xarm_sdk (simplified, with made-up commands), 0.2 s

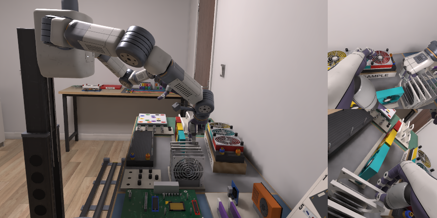R 594 -186 935, 0 1 -100, 0 100 1, 2, tips 15 38 125, 23 54 126, 6 55 125, -10 40 62, -21 39 56. L 534 -28 1079, 1 -70 -71, -100 -1 -1, 96, tips 16 35 108, 21 -129 108, 4 -129 109, -12 -129 105, -31 -124 84. Base. Camera 419 -1158 1299, 5 97 -22, 100 -4 3
right.set_servo_cartesian([593.8, -186.2, 935.0, 179.7, -0.3, 179.8])
right.set_gripper_position(16)
right.move_thumb(14.7, 37.7, 124.6)
right.move_index(23.5, 54.2, 126.0)
right.move_middle(5.6, 54.7, 125.5)
right.move_ring(-9.7, 39.7, 62.3)
right.move_little(-21.0, 39.3, 56.3)
left.set_servo_cartesian([534.5, -28.2, 1079.0, -179.6, -44.8, -89.9])
left.set_gripper_position(850)
left.move_thumb(15.6, 35.2, 107.5)
left.move_index(21.2, -128.6, 108.0)
left.move_middle(4.1, -129.1, 108.9)
left.move_ring(-12.2, -129.4, 105.0)
left.move_little(-30.6, -124.4, 84.2)
base.move(0.0, 0.0, 0.0)

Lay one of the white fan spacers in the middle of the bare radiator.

right.set_servo_cartesian([593.7, -187.2, 966.0, 179.7, -0.2, 179.8])
right.set_gripper_position(4)
right.move_thumb(17.0, 56.5, 117.2)
right.move_index(21.2, 43.7, 121.8)
right.move_middle(5.5, 47.3, 122.0)
right.move_ring(-9.7, 39.7, 59.3)
right.move_little(-20.1, 39.9, 54.9)
left.set_servo_cartesian([534.2, -28.2, 1079.2, -179.6, -44.8, -89.9])
left.move_thumb(15.0, 35.9, 106.9)
left.move_index(21.3, -128.5, 108.1)
left.move_middle(4.1, -129.0, 109.0)
left.move_ring(-12.1, -130.2, 105.0)
left.move_little(-30.9, -124.9, 84.3)
base.move(0.0, 0.1, 0.0)
